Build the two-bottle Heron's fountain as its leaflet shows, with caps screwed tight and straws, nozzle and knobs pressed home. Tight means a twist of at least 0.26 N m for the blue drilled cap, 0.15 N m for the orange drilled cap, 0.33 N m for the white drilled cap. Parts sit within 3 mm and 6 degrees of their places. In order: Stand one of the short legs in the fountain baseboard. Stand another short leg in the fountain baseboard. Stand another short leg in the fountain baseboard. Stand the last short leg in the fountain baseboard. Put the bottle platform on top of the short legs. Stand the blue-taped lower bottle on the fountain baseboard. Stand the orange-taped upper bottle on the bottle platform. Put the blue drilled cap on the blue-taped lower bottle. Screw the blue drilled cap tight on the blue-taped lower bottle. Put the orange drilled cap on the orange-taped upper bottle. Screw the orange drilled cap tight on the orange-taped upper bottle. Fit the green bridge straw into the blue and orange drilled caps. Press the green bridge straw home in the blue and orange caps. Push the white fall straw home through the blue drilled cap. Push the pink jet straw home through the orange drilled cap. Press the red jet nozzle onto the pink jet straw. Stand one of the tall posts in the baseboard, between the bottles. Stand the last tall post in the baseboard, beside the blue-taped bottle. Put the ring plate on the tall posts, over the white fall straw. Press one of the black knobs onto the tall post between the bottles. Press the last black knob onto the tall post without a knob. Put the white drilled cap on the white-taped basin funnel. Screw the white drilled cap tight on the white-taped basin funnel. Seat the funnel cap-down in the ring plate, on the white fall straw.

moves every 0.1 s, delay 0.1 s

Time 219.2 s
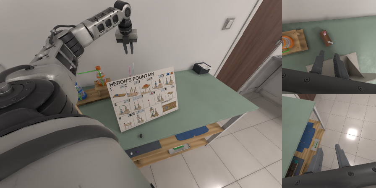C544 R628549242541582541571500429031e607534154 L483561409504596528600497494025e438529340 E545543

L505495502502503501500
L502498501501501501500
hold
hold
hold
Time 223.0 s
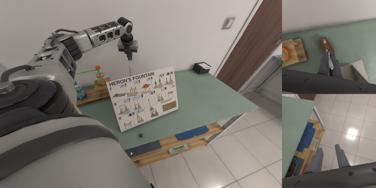C544 R628549242541582541571500429031e607534154 L481572414502592539599502489005e433531338 E545543

L472459486504500502500
L469459486504500502500
L467461487504501501500
L465463487503501501500
L462466488502500501500
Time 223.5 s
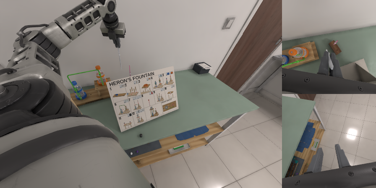C544 R628549243541582541571500429031e607534155 L465549406501588547599505489005e420528331 E545543

L459470488
L455475488
L453479489500500500500
L451485490
L450491491499500500500
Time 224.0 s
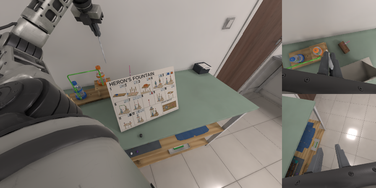C544 R628549243541582541571500429031e607534155 L441533399500587549599506489005e411529323 E545543

L449498491498500500500
L448504491497500500500
L449510492496500500500
Re499500500 L451516492495500499500e491506488
L452521492495500499500e492506489
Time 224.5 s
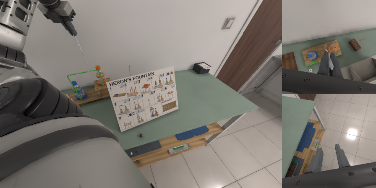C544 R628549243541582541571500429031e607534155 L413533394501589545599505488005e404531315 E545543

L454525492495500499500e493505490
L459529491494499500500
L465530492493499499500
L476528494494500499500
L487523497496500500500
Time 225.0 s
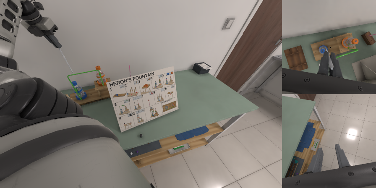C544 R628549243541582541571500429031e607534154 L390548389503594535599501488005e400533310 E545543

L494513498
hold
hold
L501500500
hold
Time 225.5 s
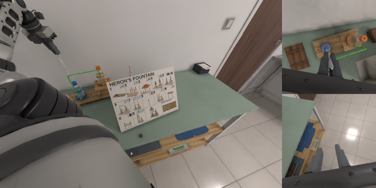C544 R628549242541582541571500429031e607534154 L386554388503595531599500488005e400534308 E545543

hold
L499502501499500499500
L499505502
L500506502
L500506501
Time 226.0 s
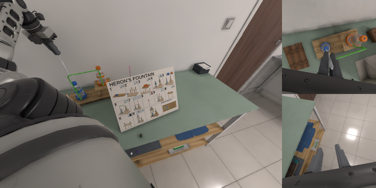C544 R628549242541582541571500429031e607534154 L386556389504595531599499488005e400534309 E545543

L500505500
L500506500
L500506500
L500506500
hold
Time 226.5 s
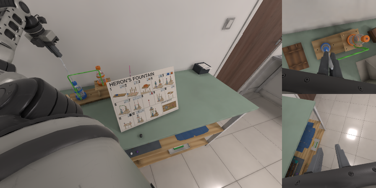C544 R628549243541582541571500429031e607534155 L386559389504595531599499488005e399535308 E545543

hold
hold
L499500501
L499495501
L500493500
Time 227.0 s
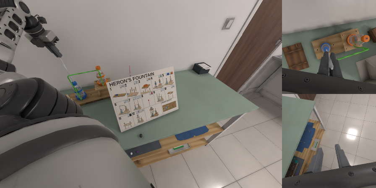C544 R628549242541582541571500429031e607534154 L386558389504595531599499488005e399535308 E545543

L500493499
L500495500
hold
hold
hold
L500502499
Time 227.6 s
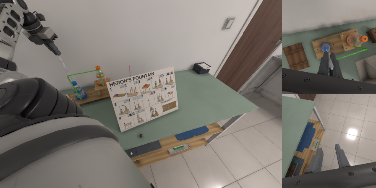C544 R628549242541582541571500429031e607534154 L386556389504595531599499488005e400534309 E545543

L499504499
L499505500
L500506500
L500506500
L500506500
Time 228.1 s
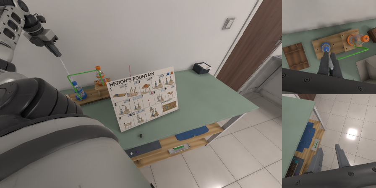C544 R628549242541582541571500429031e607534154 L386558389504595531599499488005e399534308 E545543

L500504500
L500504500500500500500
L499504501
hold
hold
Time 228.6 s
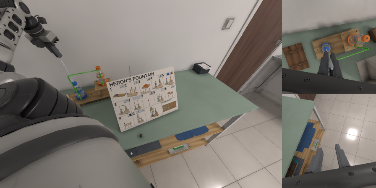C544 R628549243540582541571500429031e607534155 L386559389504595531599500488005e399535308 E545543

L499499501
L499495501
L500493500
L501493499
L500495500
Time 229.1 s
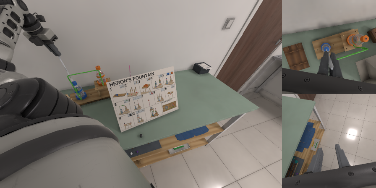C544 R628549242541582541571500429031e607534154 L386557389504595531599500488005e399534308 E545543

hold
hold
hold
L501501501
L501502501501500501500
L500503501
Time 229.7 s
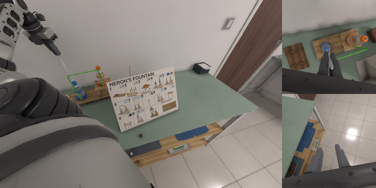C544 R628549243541582541571500429031e607534154 L386556389504595531599500488005e400534309 E545543

L500503500500500500500
L500504500
L500506500
L500506500
L500506500
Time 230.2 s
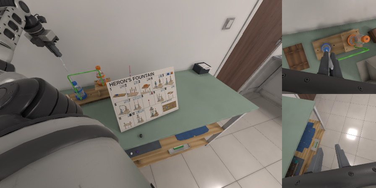C544 R628549242541582541571500429031e607534154 L386558389503595531599500488005e399534308 E545543

hold
hold
hold
L500512500
L500525500
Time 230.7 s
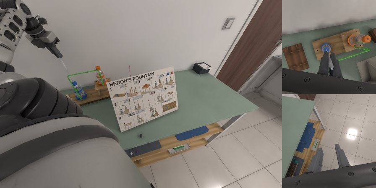C544 R628549242541582541571500429031e607534154 L386560389503595531599500488005e399535307 E545543

L499534500e497513492
L500537500e497512492
L500538500e497510491
L500537499
L500532500
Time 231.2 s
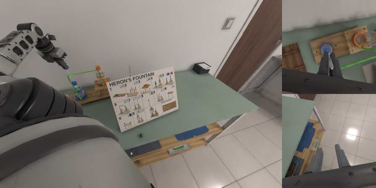C544 R628549242541582541571500429031e607534154 L386580389503595531599501488005e397540303 E545543

L500526500
L500518500
L500511500
L500508500
L499510500
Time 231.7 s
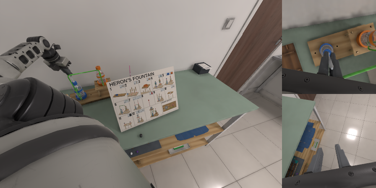C543 R628549243541582541571500429031e607534155 L386590390503595532599501488005e397542302 E545543

L499510500
hold
L499504500
L499500500
L499496500
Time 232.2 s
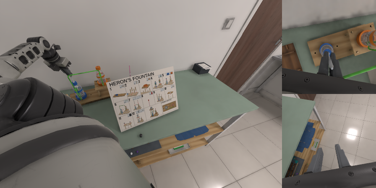C544 R628549243540582541571500429031e607534155 L386590389503595532599501488005e397542301 E545543

L500494500
hold
hold
hold
L500502500
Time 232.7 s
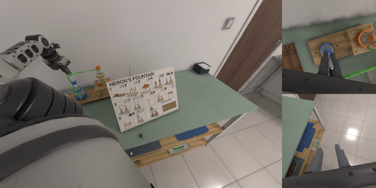C544 R628549242541582541571500429031e607534155 L386588389503595531599500488005e397542301 E545543

L500504500
hold
L500501500
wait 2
L500500500500500500517
hold
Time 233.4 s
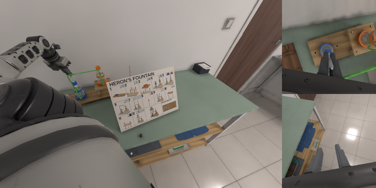C544 R628549243541582541571500429031e607534155 L386589389503595531599500488005e397542301 E545543

hold
hold
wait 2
L499485495500500500508
L499469490
L500458485500499500500
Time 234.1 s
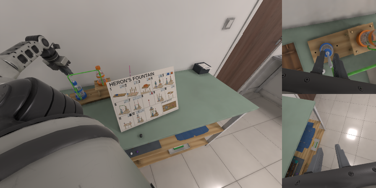C544 R628549242541582541571500429031e607534154 L386587388503595531599500488024e396541300 E545543

L504455484500498500500e496496491
L521465486501496500500e497502492
L540478488501493500500
L551488492501492500500
L554494497501493500500
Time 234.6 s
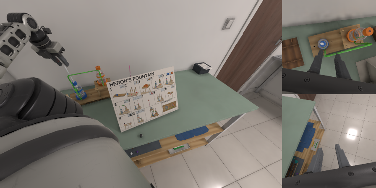C544 R628549243541582541571500429031e607534154 L395567381501594533600501494030e394541295 E545543

L555498502501493500500
L556501505501493500500
L555503509501493499500
L553505512501493499500e513493528
L552507515501493500500e517493532
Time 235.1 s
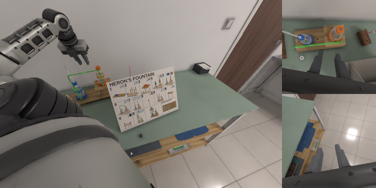C544 R628549242541582541571500429031e607534154 L424566382496593535600501509030e396538302 E545543

L551507518501493500500
L550509521501493500500
L548511524502494500500
L546512527502494499500
L544514528501493499500
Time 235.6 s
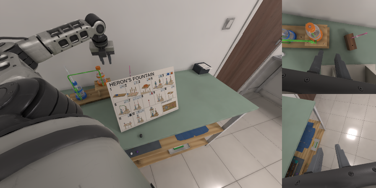C544 R628549242541582541571500429031e607534154 L452571393491593536598501522030e409532321 E545543

L542515530502493500500
L540517532502494500500
L536519535502494500500
L532521535502493500500e550499522
L521524530502494500500e542501516
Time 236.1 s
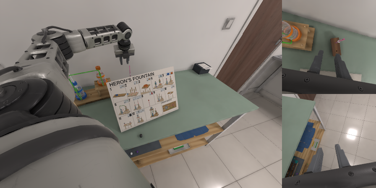C544 R628549242541582541571500429031e607534154 L475580410486592537594501534030e433529338 E545543

L511523523502496500500
L503515513501498500500
hold
hold
hold
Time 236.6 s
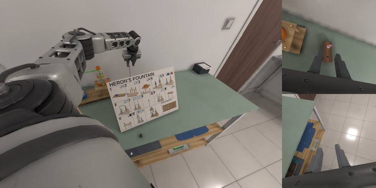C544 R628549242541582541571500429031e607534154 L481589420483591537591500541030e447530343 E545543

hold
hold
L499500501
hold
hold
L500500500
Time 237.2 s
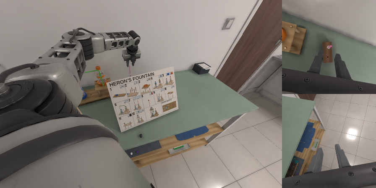C544 R628549242541582541571500429031e607534154 L481589420483591537591500541030e447530343 E545543

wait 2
L498512505
L497525510500499499500
L496533512
L494533513
L495528511
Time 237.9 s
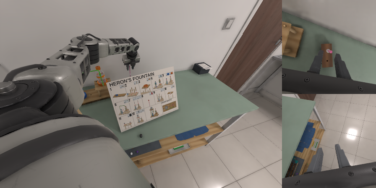C544 R628549242541582541571500429031e607534154 L479600424483591537591500541030e451534343 E545543

L497520508
L498511504
hold
hold
hold
L500500500500500500470
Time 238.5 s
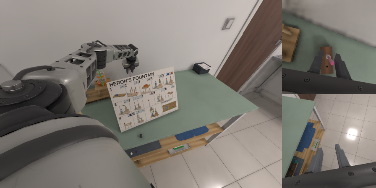C544 R628549242541582541571500429031e607534154 L478607427484591537591499541030e457540344 E545543

hold
hold
hold
L500494500
L500484501
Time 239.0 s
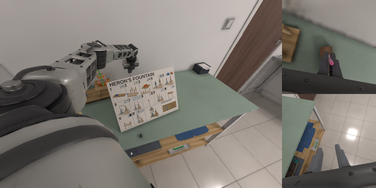C544 R628549242541582541571500429031e607534154 L478607427484591537591499541005e457540344 E545543

L500472500500501500500
L499462499500503500500
Re501500500 L494457498500506500500e481479498
L486456495499510500500
L478457492499513500500
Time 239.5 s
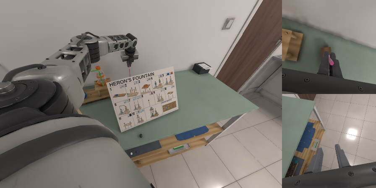C544 R628549243541582541571500429031e607534154 L477591427485591538593499537005e450532343 E545543

L474458491500514500500
L473460490500513500500
L472462489500513500500
L471463488500514501500
L469464488500514501500
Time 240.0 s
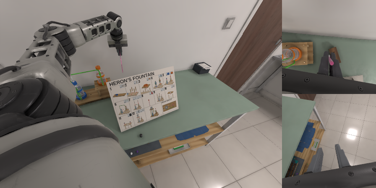C544 R628549243541582541571500429031e607534154 L463568422496591541599499512005e431526337 E545543

L468466488500513500500
L467467487499514500500
L465469486499514500500
L463471486500514500500
L462475486500514501500
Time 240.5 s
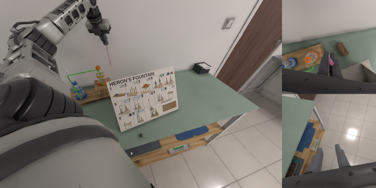C544 R628549242541582541571500429031e607534154 L445549414507591540599499485005e419526330 E545543

L463481485500515501500
L470493487500514500500
L481507492500510500500
L490512497500506501500
L497507499
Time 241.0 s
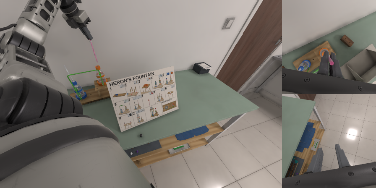C544 R628549243541582541571500429031e607534154 L428542407517591538592499461005e413528325 E545543

hold
hold
hold
L501504500499500500500
L502508499498500500500
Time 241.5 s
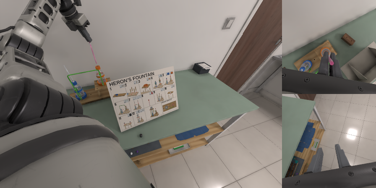C544 R628549242541582541571500429031e607534154 L427544407517591537591500459005e412529324 E545543

L501507499
L501504500
L500502500
L500501500
hold
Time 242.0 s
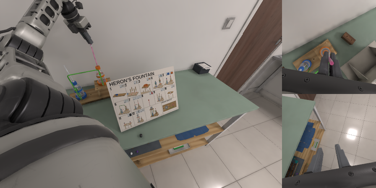C544 R628549242541582541571500429031e607534154 L428547407517592536591500459005e412529324 E545543

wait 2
L500500499
L500501499500500501500
L500502499
L500504500
L500505500
L499505500
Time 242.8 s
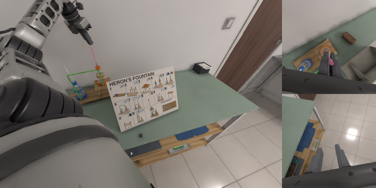C544 R628549243541582541571500429031e607534154 L428548407516592536591501459005e411530323 E545543

L499503500
L500501500
hold
hold
hold
L500512500
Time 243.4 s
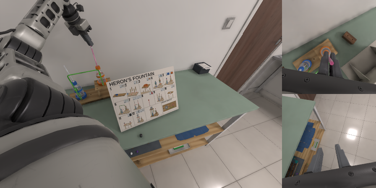C544 R628549242541582541571500429031e607534154 L428549407516592536591500459005e411530323 E545543

L500525500
L500534500
L500537500
L500538500e494508491
L500537500e496508494
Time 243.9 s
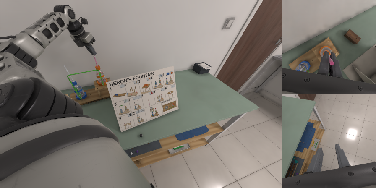C544 R628549242541582541571500429031e607534154 L428565407515592536591501459005e407533319 E545543

L500532500
L500526499
L499519499
L500511500
L500508500
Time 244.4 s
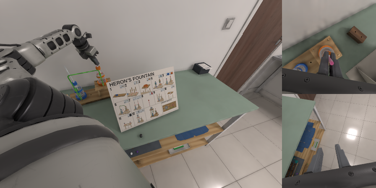C544 R628549243541582541571500429031e607534154 L428579407516592537591500459005e405536317 E545543

L499511499
hold
hold
L498505500
L498501500
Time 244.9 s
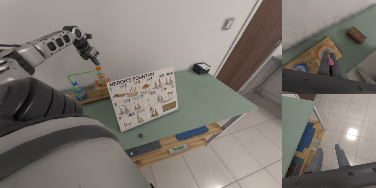C543 R628550243541582541571500429031e606534155 L428580407516591537591501459005e405536317 E545543

L499498500
L500495500
hold
hold
L500499500
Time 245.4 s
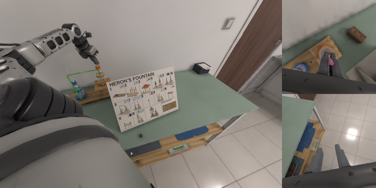C544 R628549242541582541571500429031e607534154 L428578407516592536591501459005e405535317 E545543

hold
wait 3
L500503500
L500505500
hold
hold
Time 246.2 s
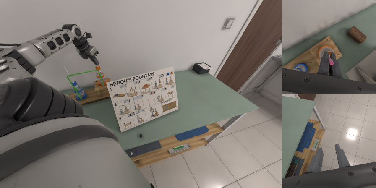C544 R628549243541582541571500429031e607534154 L428579407516592536591501459005e405535316 E545543

hold
L500501500500500500517
hold
hold
hold
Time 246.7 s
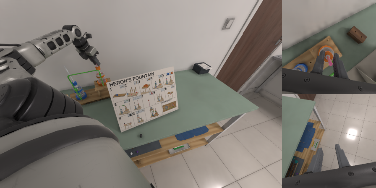C544 R628549242541582541571500429031e607534154 L428580407516592536591500459022e405536316 E545543

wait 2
L498485495
L495471489
L494462483
L495460480
L502469471
